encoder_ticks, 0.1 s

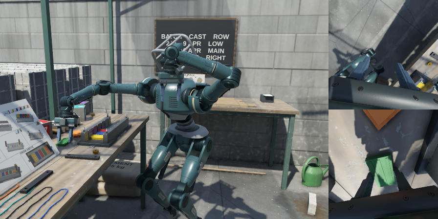R joints 98 30 -113 52 -65 62 157, 666 -249 17, 26 21 -94, -63 78 0, 48. L joints 136 52 -104 97 -59 109 -81, 402 267 277, -1 0 -100, 79 -62 0, 64. Torso joints 257. Base. Camera 1289 1005 475, -74 -64 -21, -66 75 2
3161,2390,764,2636,1306,2751,3835,48,3592,2636,870,3146,1380,3291,1122,64,257,0,0,2048

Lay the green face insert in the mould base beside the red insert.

3207,2402,765,2657,1315,2789,3833,39,3592,2637,870,3147,1380,3291,1123,64,257,0,0,2048
